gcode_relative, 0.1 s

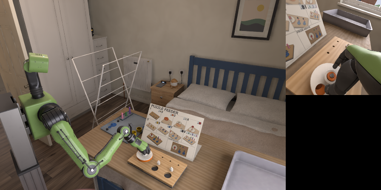R 525 -369 70, 29 12 -95, 38 -92 0, 31, tips 14 15 124, 15 78 125, 6 43 74, -10 40 66. Base. Camera -125 -1170 995, 57 70 -44, 77 -64 -2

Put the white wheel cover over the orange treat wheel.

G91 G1 X-0.6 Y5.1 Z10.0 A0.7 B-1.2 C-0.4 S34.9
M100 (thumb) -0.1 -3.8 0.0
M100 (index) 0.0 4.2 0.0
